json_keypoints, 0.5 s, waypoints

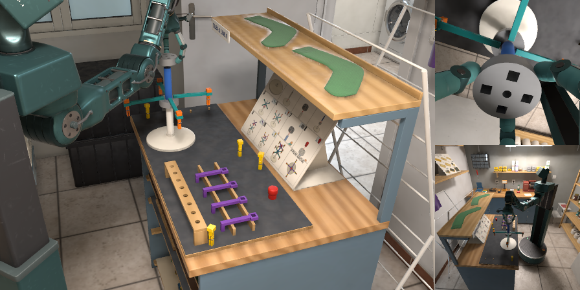R 668 82 329, 0 1 -100, -82 -57 -1, 62, tips 0 -39 152, 34 19 152, -35 20 152. Base. Camera -533 -722 834, 77 39 -51, 46 -89 1
{"arm": {"points": [667.6, 81.2, 449.0, 701.5, 105.8, 329.3, 634.3, 58.8, 328.7], "thumb": [0.0, -39.1, 152.0], "index": [33.6, 19.4, 152.1], "middle": [-34.6, 20.0, 152.3]}, "base": [0.0, 0.0, 0.000]}

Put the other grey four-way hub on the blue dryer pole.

{"arm": {"points": [666.9, 80.7, 437.6, 694.7, 101.1, 317.9, 639.7, 62.7, 317.4], "thumb": [0.0, -28.4, 149.4], "index": [19.5, 11.9, 148.5], "middle": [-20.1, 12.2, 148.5]}, "base": [0.0, 0.0, -0.001]}
